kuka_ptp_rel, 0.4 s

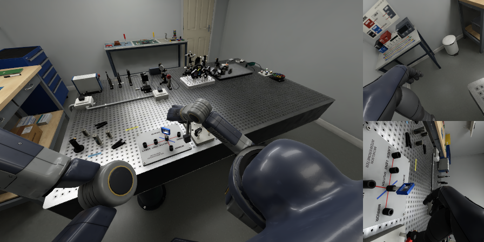R joints 74 53 -71 114 38 -72 -28, 517 -339 153, 38 -48 -79, 79 61 1, 43, tips 15 7 124, 15 86 125, 6 43 74, -10 41 66, -21 39 60. L joints -41 82 36 99 -104 -113 22, 424 254 334, 5 -6 -100, -11 -99 5, 96, tips 15 12 123, 21 -106 124, 4 -106 125, -13 -107 122, -28 -104 102. Torso joints 649. Base. Head -36 42. Camera 101 -51 607, 60 -44 -67, -59 -80 0

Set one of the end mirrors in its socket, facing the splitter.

R: PTP_REL {A1 13.32, A2 2.46, A3 4.34, A4 -11.88, A5 27.11, A6 4.77, A7 -33.02}
R: GRIP(43.7)
L: PTP_REL {A1 0.08, A2 -0.01, A3 0.08, A4 -0.09, A5 0.09, A6 0.04, A7 0.06}
